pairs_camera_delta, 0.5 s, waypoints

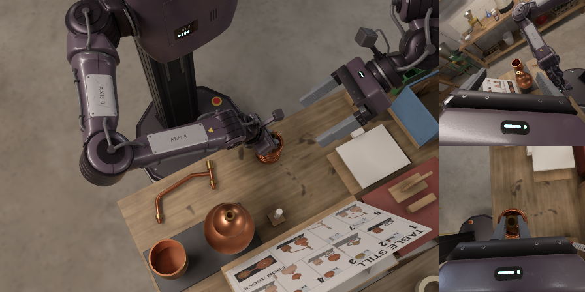R 150 -24 1230, 48 8 87, 47 82 -33, 23. L 172 -49 766, -76 54 36, -9 -63 77, 110. Base. Camera 2022, -1 -38 -93

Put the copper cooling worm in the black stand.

R: position x=-129 y=+29 z=-149 rotation rx=+0.0 ry=+4.5 rz=+10.2 grip=-23 | L: position x=-1 y=+0 z=+0 | base forward=+0 left=+0 turn_left=+0.0
